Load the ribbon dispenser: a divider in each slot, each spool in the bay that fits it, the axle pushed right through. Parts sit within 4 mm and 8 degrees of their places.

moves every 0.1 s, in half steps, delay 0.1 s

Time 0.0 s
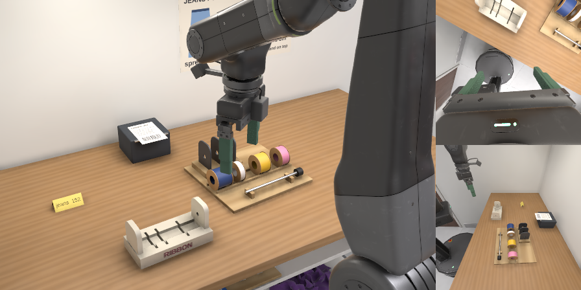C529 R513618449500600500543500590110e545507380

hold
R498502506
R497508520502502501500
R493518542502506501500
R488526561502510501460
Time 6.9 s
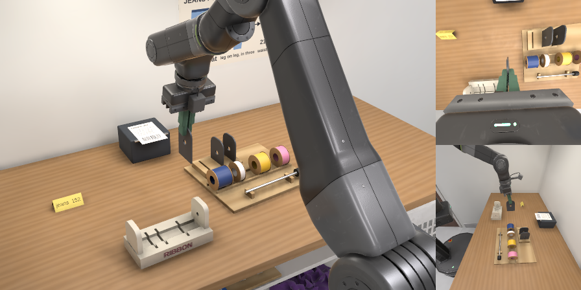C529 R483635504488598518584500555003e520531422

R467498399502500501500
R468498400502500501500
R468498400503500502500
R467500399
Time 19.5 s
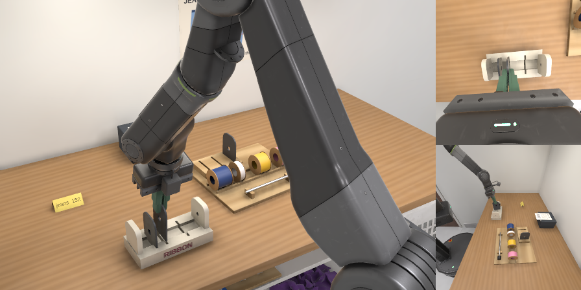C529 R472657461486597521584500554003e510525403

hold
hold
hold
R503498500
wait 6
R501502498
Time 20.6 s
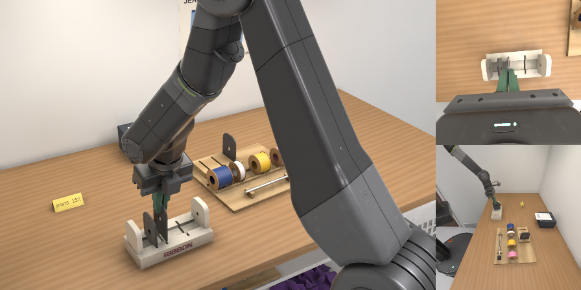C529 R473657461486597521584500554003e510525403

R501506498502498501500
R501506498
R501504498
R503502500
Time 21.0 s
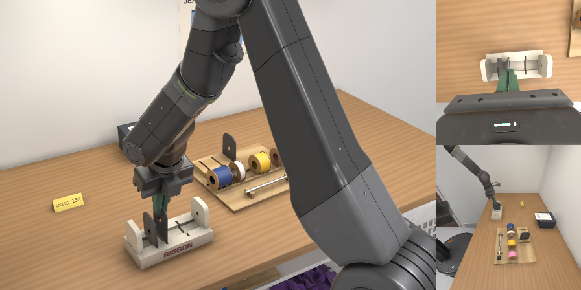C529 R473658461486597522583500555003e509526404

R506500499
hold
R505500496500500500500
R505502496
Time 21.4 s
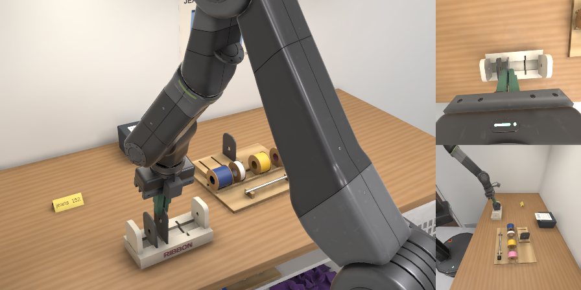C529 R473659462485596522583500555003e509526404

R502504497498500499500
R500508500495500496500
R499512502492500494500
R499516502490500493500
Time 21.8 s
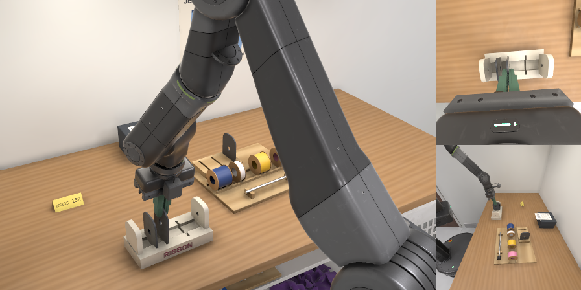C529 R473660462486597520584501555003e509527405

R499520502492502494500
R499516502495502496500
R500510500
R501504498
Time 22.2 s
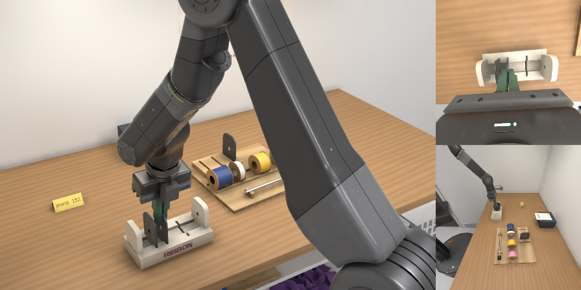C529 R472664463490598515584500554003e506530408

R501500498500500500500
hold
hold
R501500498500500500510
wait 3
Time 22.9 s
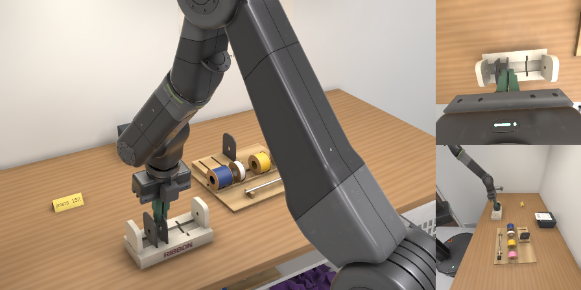C529 R472664463490598515584500554011e505531409

hold
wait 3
R501484498
R502470501
R507454510
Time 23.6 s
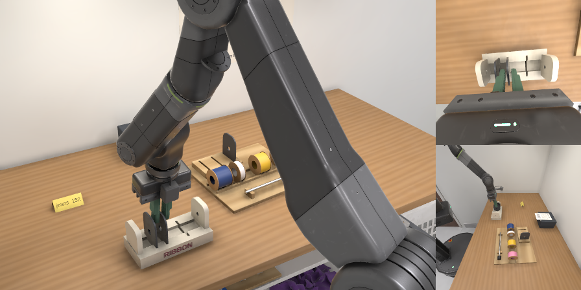C529 R472663463490598515584500554013e506530408

R515446527500500500511
R527460556
R539480580
R543494591
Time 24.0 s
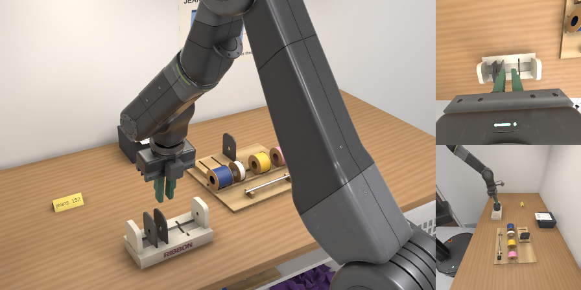C529 R475654469490598515584500554017e512527408

R545498593500498500500
R546500591
R546500591
R543500591
